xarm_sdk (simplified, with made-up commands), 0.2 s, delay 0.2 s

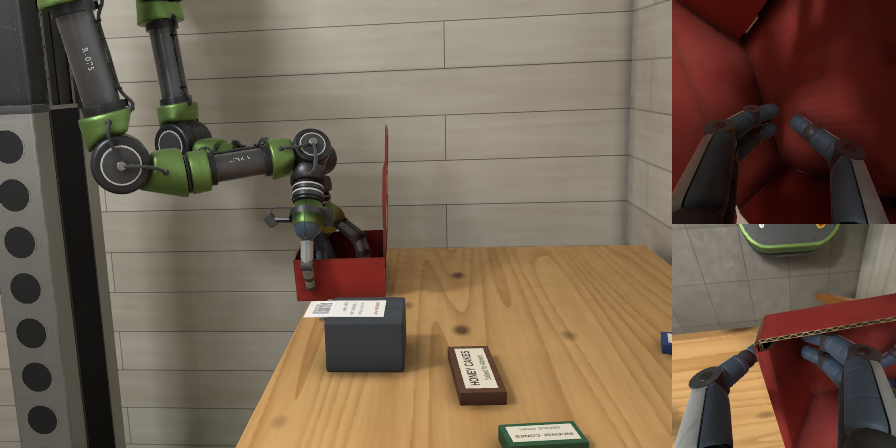R 448 -106 821, 0 9 -100, -2 100 9, 35, tips 0 -26 144, 12 27 145, -12 26 146. L 517 48 807, 59 -27 -76, -69 32 -65, 13, tips 0 16 145, 12 -15 146, -12 -14 146. Base. Camera 673 -1434 1187, -13 97 -19, 99 12 -4
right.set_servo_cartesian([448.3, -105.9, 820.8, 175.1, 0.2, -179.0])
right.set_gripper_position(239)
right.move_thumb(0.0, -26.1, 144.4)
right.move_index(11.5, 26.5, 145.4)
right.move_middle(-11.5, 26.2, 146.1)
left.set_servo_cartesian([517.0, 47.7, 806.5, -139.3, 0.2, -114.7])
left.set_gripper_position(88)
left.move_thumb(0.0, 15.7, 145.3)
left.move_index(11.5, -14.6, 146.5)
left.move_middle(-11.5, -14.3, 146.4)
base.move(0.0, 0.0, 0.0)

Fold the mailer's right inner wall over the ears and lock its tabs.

right.set_servo_cartesian([448.5, -104.9, 819.1, 175.3, 0.0, -179.0])
right.set_gripper_position(107)
right.move_thumb(0.0, -14.4, 141.4)
right.move_index(11.5, 21.9, 144.3)
right.move_middle(-11.5, 16.9, 143.7)
left.set_servo_cartesian([513.2, 48.7, 796.1, -140.1, 0.0, -114.8])
left.set_gripper_position(274)
left.move_thumb(0.0, 42.8, 149.6)
left.move_index(11.5, -14.3, 146.7)
left.move_middle(-11.5, -14.3, 146.5)
